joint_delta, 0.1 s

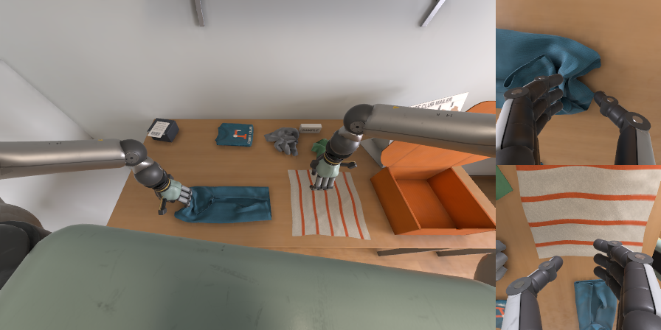R joints 93 45 -112 110 -70 -4 -34, 472 -227 963, -1 0 -100, -99 -14 1, 44, tips 0 -32 145, 23 30 147, 0 30 147, -23 30 147. L joints 81 73 -116 125 -60 -20 55, 336 329 893, 1 -5 -100, -13 99 -5, 45, tips 0 32 145, 23 -30 147, 0 -30 147, -23 -30 147. Torso joints 851. Base. Head 7 57. Camera 124 10 1564, 53 7 -84, 13 -99 0

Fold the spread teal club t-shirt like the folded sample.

R500500500500500500500499t500500500i500500500m500500500r500500500 L490495500491518503491501t500501500i500500500m500500500r500500500 E500500
